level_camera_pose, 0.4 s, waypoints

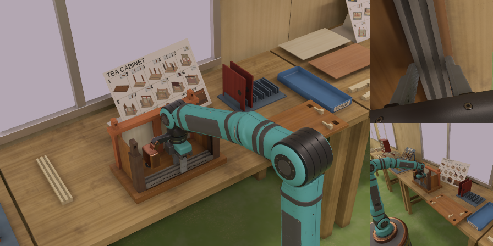R -78 1187 1352, 0 100 0, 53 0 -85, 39. Base. Camera 2042, -3 59 80, 100 5 0
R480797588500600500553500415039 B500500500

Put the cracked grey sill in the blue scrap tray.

R490795575500600500553500415030 B499501500
